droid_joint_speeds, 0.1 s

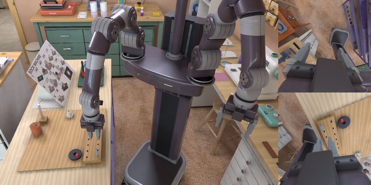R joints -8 36 43 74 -1 27 -19, 465 -129 963, -1 -1 -100, 48 -88 0, 24. L joints 43 13 3 131 0 33 -43, 273 390 1153, 0 0 -100, 0 -100 0, 94. Torso joints 866. Base. Camera 924 372 1738, -68 -40 -62, -53 85 3

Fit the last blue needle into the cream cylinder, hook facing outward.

[-0.11, 0.43, -0.17, -0.39, 0.00, 0.13, -0.28, 0.74, 0.01, -0.01, 0.00, 0.01, 0.00, 0.00, -0.01, 0.00, 0.000, 0.000, 0.000, 0.00]
